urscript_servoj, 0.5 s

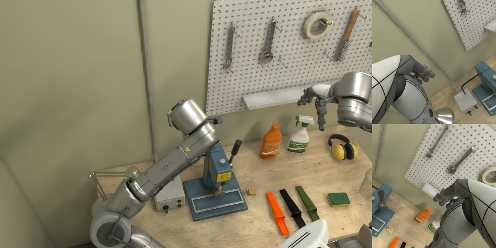R joints 140 74 -79 103 111 -98 62, 497 -203 740, 0 0 -100, 100 0 0, 104, tips 9 -10 133, 25 112 135, 7 113 135, -11 113 131. L joints 128 75 -66 104 105 -103 61, 515 227 724, 0 0 -100, -100 0 0, 104, tips 9 10 133, 25 -112 135, 7 -113 135, -11 -113 131. Torso joints 865. Camera -194 399 1560, 66 -17 -73, -24 -97 1
servoj([2.4494, 1.2887, -1.3797, 1.8058, 1.9324, -1.7119, 1.0833]) # right
rq_move(0) # right
set_thumb([0.009, -0.010, 0.133]) # right
set_index([0.025, 0.112, 0.135]) # right
set_middle([0.007, 0.113, 0.135]) # right
set_ring([-0.011, 0.113, 0.131]) # right
servoj([2.2340, 1.3038, -1.1518, 1.8191, 1.8377, -1.7910, 1.0705]) # left
rq_move(0) # left
set_thumb([0.009, 0.010, 0.133]) # left
set_index([0.025, -0.112, 0.135]) # left
set_middle([0.007, -0.113, 0.135]) # left
set_ring([-0.011, -0.113, 0.131]) # left
set_torso([0.865])

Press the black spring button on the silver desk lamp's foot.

servoj([2.4501, 1.2878, -1.3796, 1.8045, 1.9332, -1.7135, 1.0835]) # right
servoj([2.2343, 1.3039, -1.1514, 1.8178, 1.8385, -1.7916, 1.0697]) # left
rq_move(119) # left
set_thumb([0.027, -0.091, 0.115]) # left
set_index([0.029, -0.153, 0.107]) # left
set_middle([0.006, -0.153, 0.122]) # left
set_ring([-0.016, -0.146, 0.115]) # left
